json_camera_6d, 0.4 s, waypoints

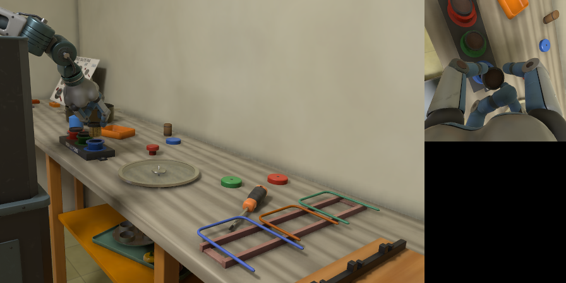R -375 -65 1228, 15 71 69, 94 13 -33, 42, tips 0 -32 158, 33 0 157, 0 28 158, 24 0 98. Base. Camera 370, 4 -97 -24
{"arm": {"position": [-0.375, -0.065, 1.228], "rotation": [0.320, -0.696, 0.642, 0.936, 0.126, -0.330], "gripper": 0.042, "thumb": [0.000, -0.032, 0.158], "index": [0.033, 0.000, 0.157], "middle": [0.000, 0.028, 0.158], "ring": [0.024, 0.000, 0.098]}, "base": [0.000, 0.000, 0.000]}

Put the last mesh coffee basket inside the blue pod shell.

{"arm": {"position": [-0.380, -0.059, 1.235], "rotation": [0.301, -0.697, 0.650, 0.943, 0.118, -0.310], "gripper": 0.027, "thumb": [0.000, -0.024, 0.155], "index": [0.033, 0.000, 0.158], "middle": [0.000, 0.017, 0.155], "ring": [0.023, 0.000, 0.098]}, "base": [0.000, 0.000, 0.000]}
